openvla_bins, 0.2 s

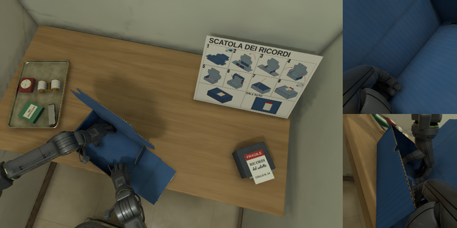R -201 256 929, -5 20 98, -43 -89 16, 75, tips 12 -5 105, 18 83 106, 3 83 105, -11 83 102, -23 84 88. L -284 105 1000, 2 32 95, -73 65 -21, 71, tips 13 3 105, 18 -81 105, 3 -81 105, -11 -81 102, -23 -82 89. Base. Camera 1769, -1 -33 -94

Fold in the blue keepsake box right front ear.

128 128 128 129 126 127 239 128 128 128 128 128 128 128 128 128 128 128 128 128 128 128 128 128 128 128 128 128 224 128 128 128 128 128 128 128 129 128 128 128 128 128 128 128 128 128 128
